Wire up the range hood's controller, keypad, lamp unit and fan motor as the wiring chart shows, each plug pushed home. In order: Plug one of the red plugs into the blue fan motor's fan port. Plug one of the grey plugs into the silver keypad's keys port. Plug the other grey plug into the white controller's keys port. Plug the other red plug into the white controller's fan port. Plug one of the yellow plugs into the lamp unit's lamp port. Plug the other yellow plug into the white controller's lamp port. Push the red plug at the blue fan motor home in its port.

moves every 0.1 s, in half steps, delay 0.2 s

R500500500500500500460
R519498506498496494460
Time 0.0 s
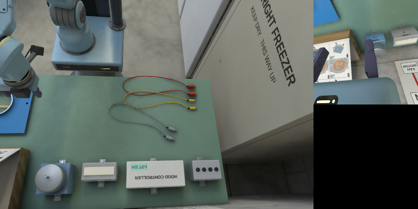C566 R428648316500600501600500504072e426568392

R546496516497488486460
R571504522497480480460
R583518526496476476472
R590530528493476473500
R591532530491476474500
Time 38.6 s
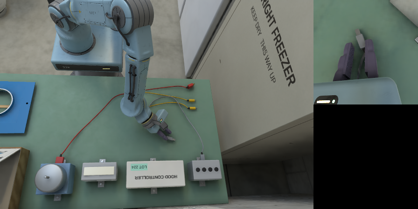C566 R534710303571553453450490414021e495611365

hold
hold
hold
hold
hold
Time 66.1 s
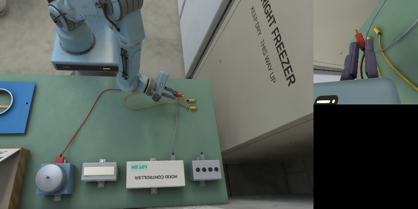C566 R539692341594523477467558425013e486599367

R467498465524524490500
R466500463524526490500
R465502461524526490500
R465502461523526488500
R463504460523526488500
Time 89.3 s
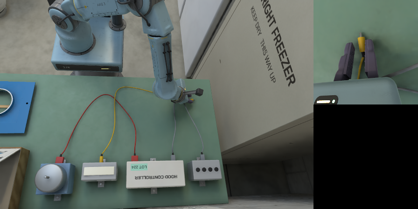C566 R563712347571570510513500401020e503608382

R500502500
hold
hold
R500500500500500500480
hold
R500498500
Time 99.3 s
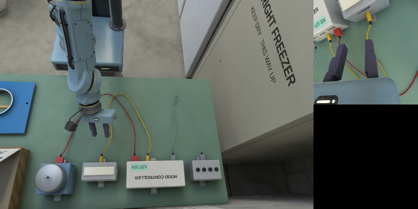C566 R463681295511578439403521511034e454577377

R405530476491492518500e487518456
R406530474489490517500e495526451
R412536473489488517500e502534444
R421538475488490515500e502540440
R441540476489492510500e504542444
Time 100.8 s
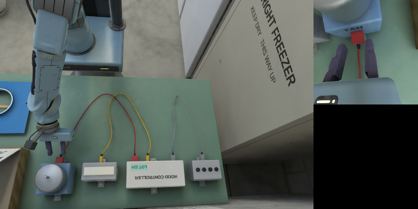C566 R429697280503571429400500496034e453592353

R501522491
R501522496
R499520498
R500516500
R500514500
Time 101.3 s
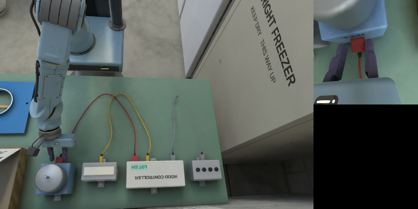C566 R430702277503571429400500496034e454597349

R504508499
R506502500
hold
hold
R501500502502500499466
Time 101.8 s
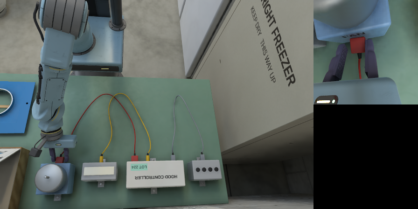C566 R431704277503571429400500496034e455598347

hold
hold
hold
R500500500
hold
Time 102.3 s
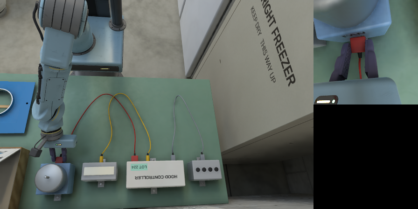C566 R431704278503571430400500496026e455598348

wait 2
R499500496500494500500
R498500494500490500500
R499500492
R501500491498498501500
R500500489
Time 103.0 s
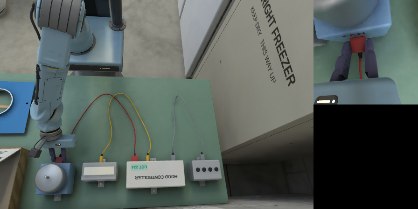C566 R431704277506571430400500492025e453598347

R502500489
hold
hold
R502500493
R501500496
R502500499
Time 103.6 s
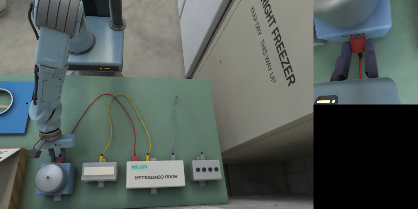C566 R431704277506572430400500491025e453598347

R500500500
hold
hold
R501500497
R501500496500500500510
R501500496500500500509
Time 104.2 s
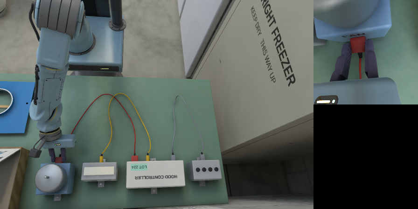C566 R431704277506571430400500492025e453598347

hold
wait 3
R499498503
R498494507
R495484517
R496472525
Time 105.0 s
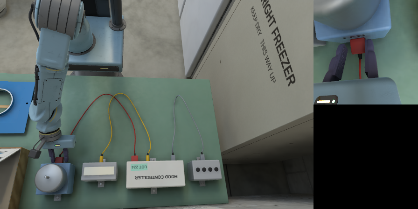C566 R430704277506571430400500492034e453598347

R497458527
R498446526499500498538
R498436537
R498430549501500497500
R500436559
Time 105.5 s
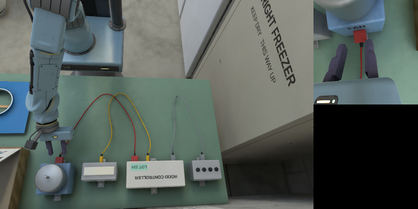C566 R430693284507571430400501492038e449586359

R500446559
R500458549501500502500
R499468534
R500482517501502502500
hold
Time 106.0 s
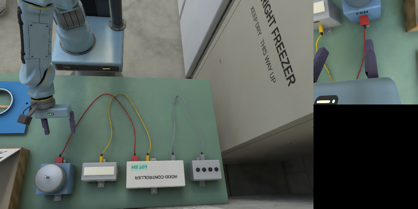C566 R430678298507571430400501491072e444574378

hold
hold
hold
hold
hold
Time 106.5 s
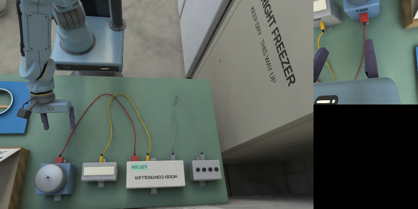C566 R430677299506571430400501492072e444574379

hold
hold
hold
hold
hold
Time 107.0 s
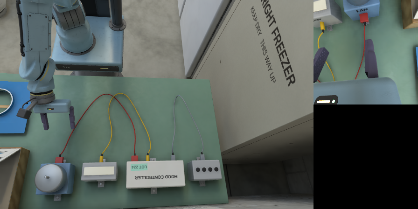C566 R430677299506571430400501492072e444574379

done
